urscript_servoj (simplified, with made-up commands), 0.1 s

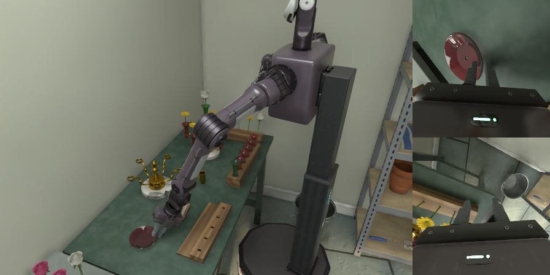R joints 102 84 -126 103 -66 -4 -20, 373 -445 191, 0 0 -100, -78 -62 0, 44. L joints 57 74 -123 79 -6 -25 -127, 368 600 23, 35 40 -85, -56 -64 -53, 17. Torso joints 852. Base. Camera -299 1187 984, 49 -71 -51, -83 -56 -3
right: servoj([1.7830, 1.4591, -2.2009, 1.8011, -1.1562, -0.0705, -0.3541])
right: rq_move(153)
left: servoj([0.9897, 1.2924, -2.1386, 1.3735, -0.1116, -0.4401, -2.2092])
left: rq_move(216)
set_torso([0.852])
set_base([0.000, 0.000, 0.0000])

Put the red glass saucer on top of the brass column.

left: rq_move(255)
set_base([0.000, 0.000, 0.0002])
